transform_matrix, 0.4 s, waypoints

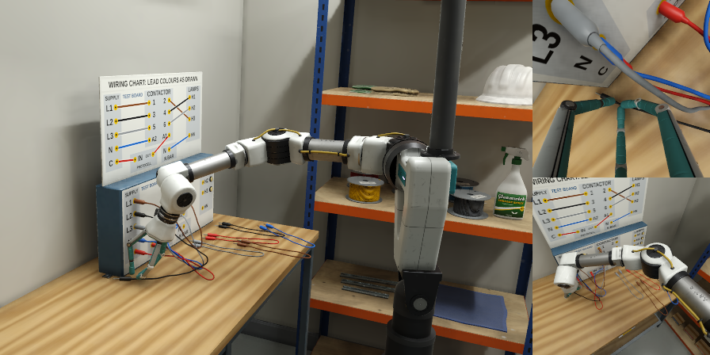R 765 -123 870, 42 -5 -90, -90 3 -42, 8, tips 0 -20 199, 5 3 198, -5 3 198. Base. Camera 270 1229 1525, 10 -97 -24, -99 -11 5
matrix: -0.048 -0.905 0.423 0.765 -0.998 0.028 -0.053 -0.123 0.036 -0.425 -0.905 0.870; gripper: 0.008; thumb: 0.000 -0.020 0.199; index: 0.005 0.003 0.198; middle: -0.005 0.003 0.198
base: 0.000 0.000 0.000

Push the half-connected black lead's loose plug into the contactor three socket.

matrix: -0.341 -0.854 0.392 0.731 -0.939 0.292 -0.180 -0.101 0.039 -0.430 -0.902 0.872; gripper: 0.005; index: 0.003 0.002 0.197; middle: -0.003 0.002 0.197
